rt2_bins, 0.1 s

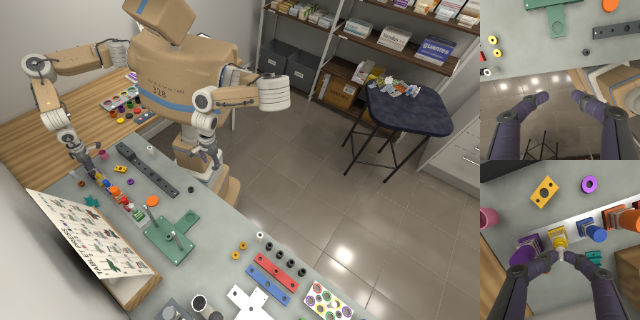R 396 -320 119, 3 4 -100, 65 76 5, 4, tips 0 -9 146, 0 11 147. L 290 240 302, 0 0 -100, -43 -90 0, 32, tips 0 25 146, 0 -24 146. Base. Camera 795 511 1081, -58 -17 -80, -33 94 4

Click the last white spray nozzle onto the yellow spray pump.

0 128 128 127 128 128 128 255 128 128 128 128 128 128 128 128 128 128 128 128 190 128 128 128 128 128 128 128 128 128
